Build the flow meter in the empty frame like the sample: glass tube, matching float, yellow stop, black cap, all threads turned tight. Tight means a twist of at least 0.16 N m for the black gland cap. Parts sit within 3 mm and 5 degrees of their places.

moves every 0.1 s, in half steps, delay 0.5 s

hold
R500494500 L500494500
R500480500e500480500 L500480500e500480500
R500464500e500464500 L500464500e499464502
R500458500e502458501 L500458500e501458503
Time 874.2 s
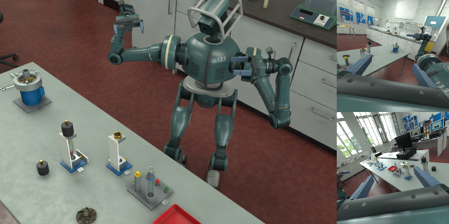C538 R460687634514508401402511487110e436755700 L574698588400507507507504600110e643768586

R500462500e502462501 L500462500e501462503
R500474500e502474501 L500474500e501474503
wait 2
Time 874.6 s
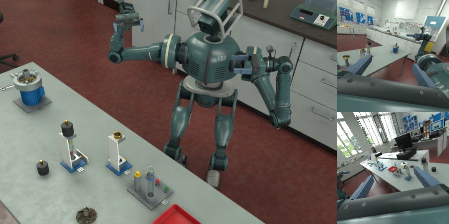C538 R460682634514507401402511487110e436751699 L574693588400507507507504600110e643764586

hold
hold
hold
B502500498
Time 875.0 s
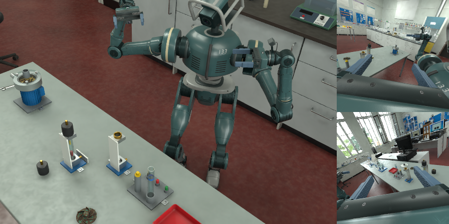C538 R460677634514508401402511487110e436745700 L574688588400507507507504600110e643758586

B510499490
B523497477
B537495464
B549493453
B557491445
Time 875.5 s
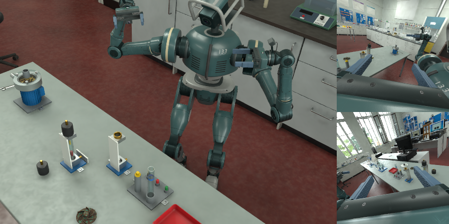C538 R460677634514507401402511487110e436745700 L574688588401507507507504600110e643758586

B561490440
B562489439
B559490442
B552492448
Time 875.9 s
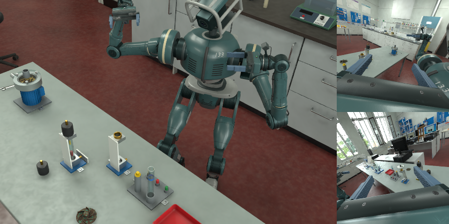C538 R451677631504508400401511497110e434745699 L560688574402507517517504599110e629758565

B543494457
B532495468
B519497481
hold
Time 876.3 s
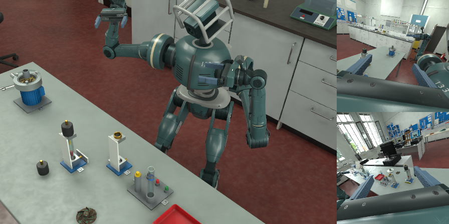C538 R433677628487508401402511514110e429745698 L531688552406507534534504594110e597758532

hold
hold
hold
hold
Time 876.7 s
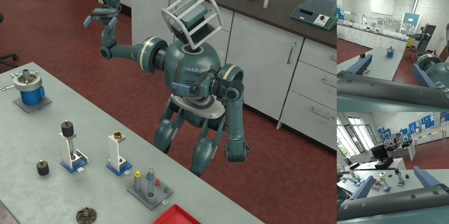C538 R423677627477508403404512524110e426745698 L512688542410507543544503590110e576758516

hold
L493508483500494496460
L485518460500486491460
L476530436502478488460
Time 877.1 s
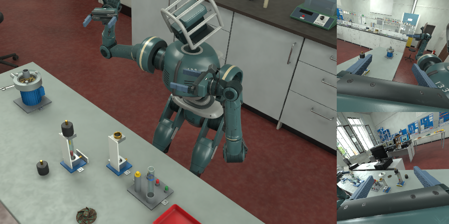C538 R424677628477508403404511524110e426745698 L513688543410507543543504590110e577758516

L470538417502472483460
L467542407502468480460
L466542404503468479466e514492496
L466544404503466479500
L466544404502466480500
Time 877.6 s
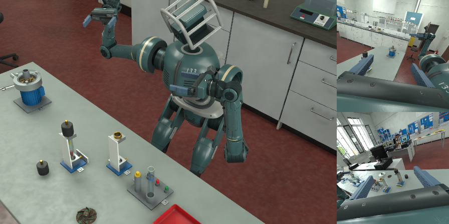C538 R424677628477508403404511524110e426745698 L511690537408511537537502593093e580758516

L469544403502466480500
L469544403503466479500
L469544403503466479500
L469544406502466480500e481484492
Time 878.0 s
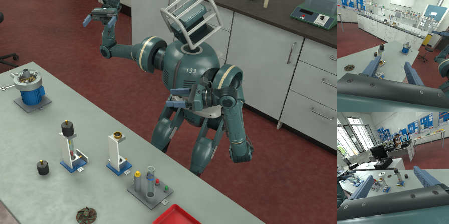C538 R424677628477508403404511524110e426745698 L504700518404524516515496599057e583756515

L472550409502466480500e478490495
L474558415502468480500
L479564427502468480500
L483568440501470482500
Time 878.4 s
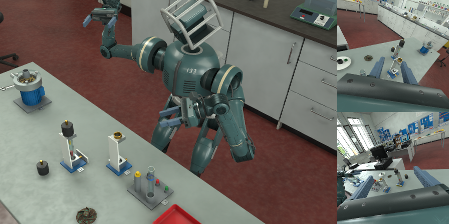C538 R424677628477508403404511524110e426745698 L497710497408539493490494599046e584752513

L487556461500478487500
L494540478500486491500
L499520490500492496500
hold
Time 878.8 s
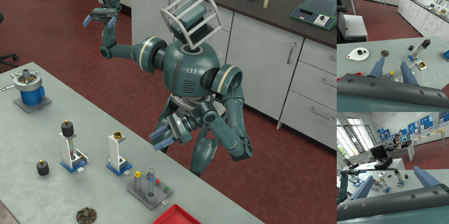C538 R424677628477508403404511524110e426745698 L491721478419553473466497594046e580750512

hold
hold
hold
hold
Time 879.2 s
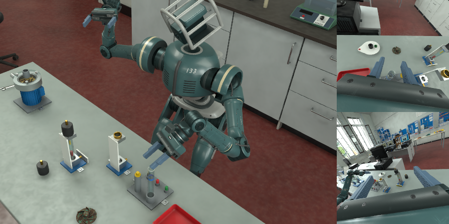C538 R424677628477508403404511524110e426745698 L489732470429560462453500588046e578751513

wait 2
L505502512
L510508524
L510518519
L506526510
L502534505
L499534502
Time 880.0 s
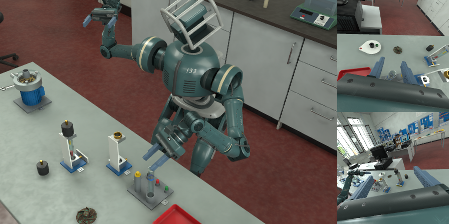C538 R423677628477508403404511524110e426745698 L489732471430560461452500588046e579751513

L500530500
L500524500
L500514500
hold
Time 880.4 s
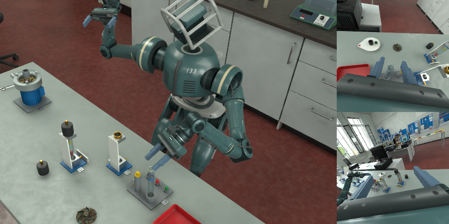C538 R424677628477508403404511524110e426745698 L491738474430560461452500588046e582755515

hold
L500498500500500500468
hold
hold
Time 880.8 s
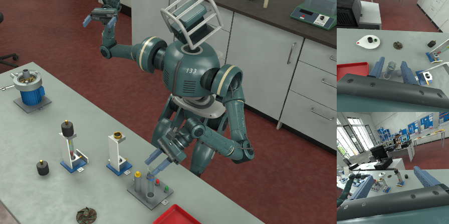C538 R424677628477508403404511524110e426745698 L491743474430560461452500588046e584758516

hold
hold
hold
hold
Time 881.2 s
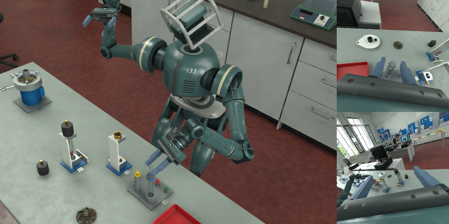C538 R424677628477508403404511524110e426745698 L491743474430560461452500588032e584758516

hold
L500480500
L500458500e481484489
L500440500
L500432500
L499418502500502500500
L494408506500506500500
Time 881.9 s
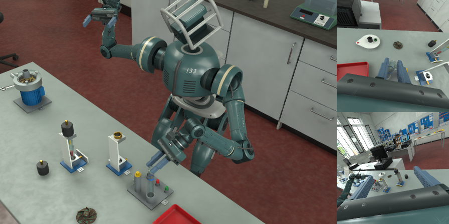C538 R424677628477508403404511524110e426745698 L491742474430560461452500588023e584757516

L488398514499508502500
L480398523499508502500
L470404538500508500500
L458414552500508500500e439440499
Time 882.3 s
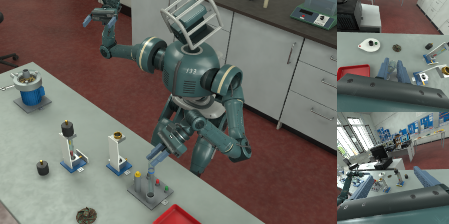C538 R424677628477508403404511524110e426745698 L491729474430560462452500588023e578749512

L445432563499506502500
L436450572501506503500
L432472579502508501500
L430484582500508500500
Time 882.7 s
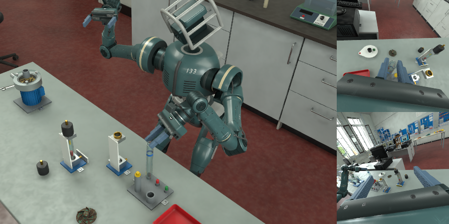C538 R424677628477508403404511524110e426745698 L487708478428560465457500590023e569734509

L431496581500508500500e442486518
L435500576500506500500e444492519
L449502559500506500500e456496517
L467502539
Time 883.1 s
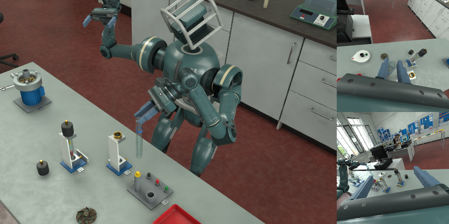C538 R424677628477508403404511524110e426745698 L475695492426559469462500592023e556725510

L485502519
hold
hold
hold
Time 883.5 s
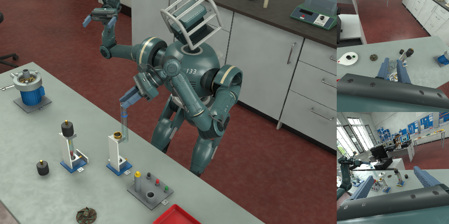C538 R423677628477508403404511524110e426745698 L461694509425560473466500594023e544723514

hold
hold
L501500498
hold
